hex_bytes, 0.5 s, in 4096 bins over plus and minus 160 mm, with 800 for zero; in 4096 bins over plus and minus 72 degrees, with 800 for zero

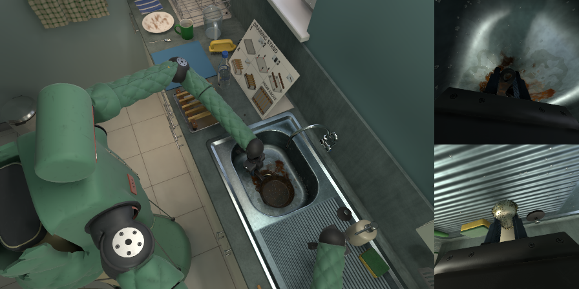R 486 1206 241, 46 87 19, -38 0 93, 24. L 195 1384 620, 11 99 -11, 70 0 71, 27. Base. Camera 2140, 0 87 49, 100 0 0

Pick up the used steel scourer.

8E1D4B70181C91A87ACE6805809806800800800FFF800800801
